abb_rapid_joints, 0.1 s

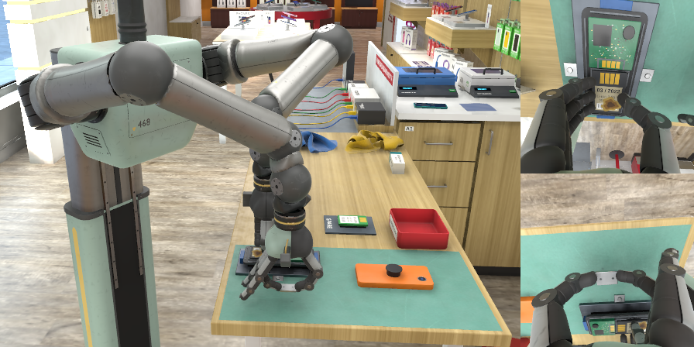R joints 110 10 -128 91 -56 19 -45, 551 -65 38, 0 -1 -100, -82 -58 1, 25, tips 0 -23 130, 23 86 142, 0 19 132, -23 86 142. L joints 105 16 -113 116 -67 5 -47, 419 39 46, 0 0 -100, 57 -82 0, 32, tips 0 25 145, 23 -25 147, 0 -25 147, -23 -25 147. Torso joints 771. Base. Camera 1077 -820 651, -58 73 -37, 79 62 0
T_ROB_R: MoveAbsJ [110.2,10.0,-128.0,91.1,-55.8,19.1,-45.1], vmax, fine, tool0;
T_ROB_R: g_MoveTo 25.0;
T_ROB_R: Set_thumb [0.0,-23.2,129.8];
T_ROB_R: Set_index [23.0,85.6,142.1];
T_ROB_R: Set_middle [0.0,19.5,131.6];
T_ROB_R: Set_ring [-23.0,85.6,142.1];
T_ROB_L: MoveAbsJ [105.5,15.5,-112.9,115.8,-67.0,5.5,-47.1], vmax, fine, tool0;
T_ROB_L: g_MoveTo 32.1;
T_ROB_L: Set_thumb [0.0,24.6,144.9];
T_ROB_L: Set_index [23.0,-25.3,146.7];
T_ROB_L: Set_middle [0.0,-25.2,146.8];
T_ROB_L: Set_ring [-23.0,-25.2,146.7];
Set_torso [770.8];
Set_base [0.0,0.0,0.0];

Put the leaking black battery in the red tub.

T_ROB_R: MoveAbsJ [110.2,10.0,-128.0,91.2,-55.8,19.1,-45.0], vmax, fine, tool0;
T_ROB_R: g_MoveTo 9.6;
T_ROB_R: Set_thumb [0.0,-18.0,126.8];
T_ROB_R: Set_index [23.0,90.4,138.5];
T_ROB_R: Set_middle [0.0,11.6,127.7];
T_ROB_R: Set_ring [-23.0,90.4,138.5];
T_ROB_L: MoveAbsJ [105.8,15.8,-112.6,116.2,-67.1,5.6,-47.0], vmax, fine, tool0;
T_ROB_L: g_MoveTo 17.2;
T_ROB_L: Set_thumb [0.0,2.9,136.0];
T_ROB_L: Set_index [23.0,-13.1,143.5];
T_ROB_L: Set_middle [0.0,-13.0,143.6];
T_ROB_L: Set_ring [-23.0,-13.1,143.4];
Set_base [-0.2,0.0,0.0];
